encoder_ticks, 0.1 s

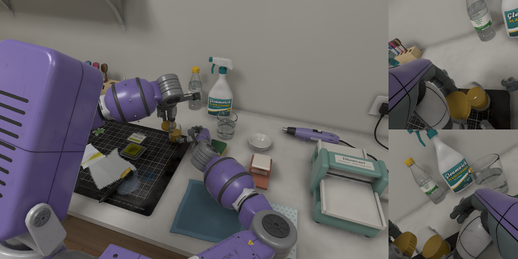R joints 115 44 -82 96 -148 32 -50, 715 -62 55, 37 83 -42, 90 -43 -5, 70, tips 15 4 125, 24 89 126, 6 89 125, -10 40 66. L joints 139 -1 -85 52 59 -99 85, 689 -4 109, 0 0 -100, -80 -60 0, 47, tips 15 -16 124, 23 -78 125, 6 -79 125, -10 -43 56. Torso joints 225. Camera 4 -328 654, 76 25 -60, 33 -94 2
3352,2550,1113,3135,359,2411,1479,70,15,4,125,24,89,126,6,89,125,-10,40,66,3630,2036,1076,2643,2714,922,3015,47,15,-16,124,23,-78,125,6,-79,125,-10,-43,56,225

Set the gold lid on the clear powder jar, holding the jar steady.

3348,2527,1109,3116,342,2411,1492,62,15,8,125,24,89,126,6,87,125,-10,40,65,3628,2032,1075,2632,2713,927,3010,32,16,-25,123,23,-74,125,6,-75,125,-10,-43,56,225
